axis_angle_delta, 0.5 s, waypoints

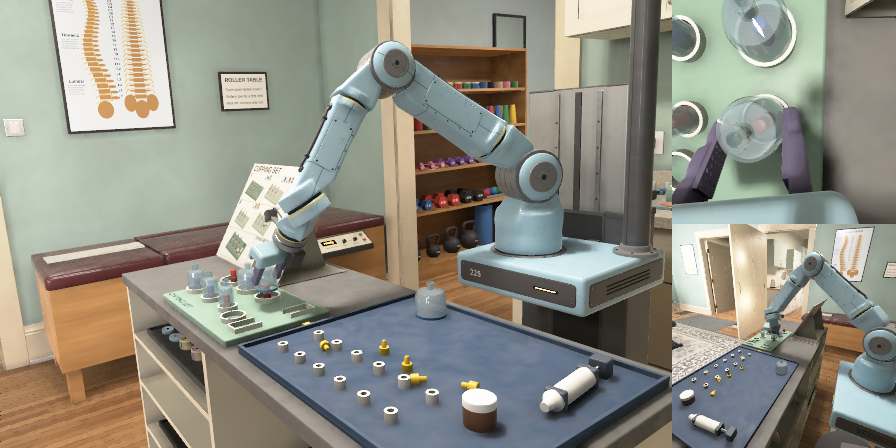R 600 -231 67, 10 -56 -82, -98 -17 0, 44. Base. Camera 1108 763 373, -55 -81 -18, -82 57 -6

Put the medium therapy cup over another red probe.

position: 0.1 0.2 -0.6; rotation: -0.44 -0.77 0.47 0.2; gripper: 4.2
base: 0.0 0.0 0.0
